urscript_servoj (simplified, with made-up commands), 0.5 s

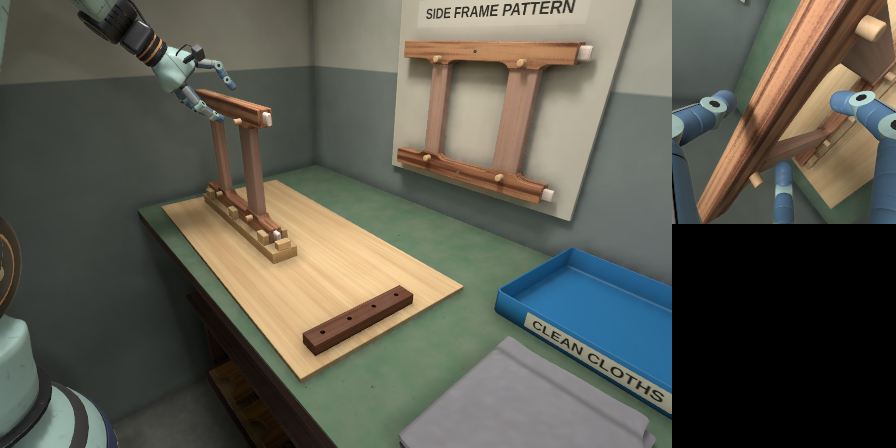R joints -52 17 91 -60 55 -88, 482 358 327, 71 -11 -70, -69 12 -72, 88, tips 0 -52 146, 45 26 147, -45 26 147. Torso joints 222. Base. Camera 24 -461 467, 64 62 -45, 69 -72 -1
servoj([-0.9124, 0.3019, 1.5909, -1.0531, 0.9648, -1.5370])
rq_move(97)
set_thumb([0.000, -0.052, 0.146])
set_index([0.045, 0.026, 0.147])
set_middle([-0.045, 0.026, 0.147])
set_torso([0.222])
set_base([0.000, 0.000, 0.0000])

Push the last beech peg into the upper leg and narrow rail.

servoj([-1.0460, 0.2782, 1.5911, -1.0843, 1.0965, -1.4646])
set_base([0.000, 0.000, -0.0005])
